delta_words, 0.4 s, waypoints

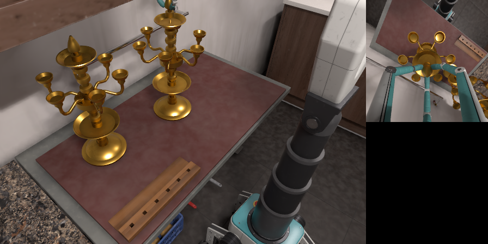R -40 343 869, -1 100 -1, -60 -1 -80, 24, tips 0 -18 198, 16 9 199, -16 10 199. Base. Camera 791, 0 70 71, 100 -1 0

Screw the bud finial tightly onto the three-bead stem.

R right 1 down 4 tipaway 0 close 1t500527490i465478482m536479482 B500500500
